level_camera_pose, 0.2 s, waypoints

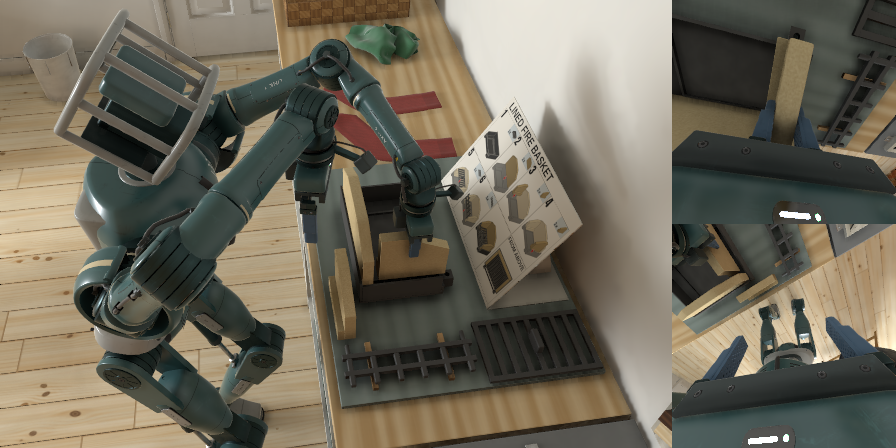R -40 782 744, 0 100 0, -13 0 -99, 110. L 152 1057 895, -1 100 0, 13 0 -99, 25. Base. Camera 1225, -1 74 67, 100 1 0
R490696436500600500487500401110 L538764474499600500513500401025 B500500500

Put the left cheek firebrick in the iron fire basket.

R490695436 L537765473500600500513500401000
